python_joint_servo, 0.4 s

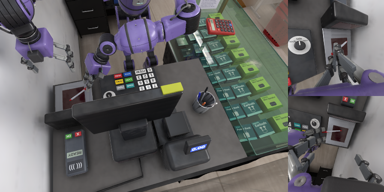R joints 61 101 -6 95 101 -109 20, 516 -457 284, 0 0 -100, 0 -100 0, 128. L joints 128 19 -86 85 -100 47 112, 522 -371 132, 16 -57 -81, 14 -80 59, 0. Torso joints 336. Camera 965 -216 819, -41 13 -90, 24 97 3
right.servo_j([1.060, 1.770, -0.096, 1.654, 1.769, -1.909, 0.357])
right.gripper.move(0.128)
left.servo_j([2.238, 0.329, -1.503, 1.492, -1.754, 0.815, 1.957])
left.gripper.move(0.000)
torso.move(0.336)

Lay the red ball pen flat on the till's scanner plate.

right.servo_j([1.058, 1.771, -0.095, 1.653, 1.771, -1.907, 0.357])
left.servo_j([2.172, 0.167, -1.508, 1.297, -1.805, 0.753, 1.987])
